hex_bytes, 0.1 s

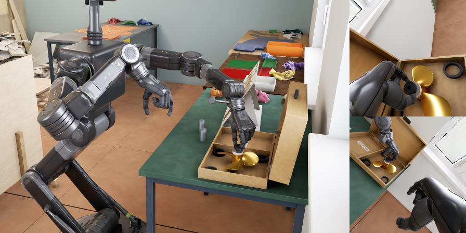R -47 474 1275, 0 100 0, 99 0 -11, 41, tips 15 8 124, 15 85 126, 6 43 74, -10 40 66, -21 39 60. L 262 654 1390, 0 100 0, -35 0 94, 17, tips 16 -24 124, 15 -68 125, 6 -45 62, -10 -43 56, -22 -42 51. Base. Camera 1556, 1 36 93, 100 -2 0

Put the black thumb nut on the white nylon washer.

80080080080080080091C8008008008008008008008008008008008008008008008008008007FF7FF8A2F92800800800800800800800800800800800800800800800800800800
